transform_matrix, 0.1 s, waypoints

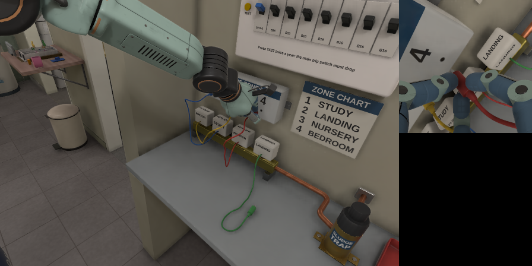R 698 -307 244, 72 -14 -68, -68 3 -73, 13, tips 0 -17 146, 12 2 144, -13 2 144. Camera 118 -540 584, 67 48 -56, 60 -80 3
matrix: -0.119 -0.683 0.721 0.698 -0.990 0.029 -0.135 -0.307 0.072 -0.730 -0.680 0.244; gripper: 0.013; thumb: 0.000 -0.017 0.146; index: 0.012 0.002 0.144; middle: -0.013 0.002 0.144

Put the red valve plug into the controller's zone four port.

matrix: -0.107 -0.674 0.731 0.709 -0.992 0.020 -0.126 -0.309 0.070 -0.739 -0.671 0.240; gripper: 0.000; thumb: 0.000 -0.018 0.147; index: -0.003 0.000 0.137; middle: 0.003 0.000 0.136
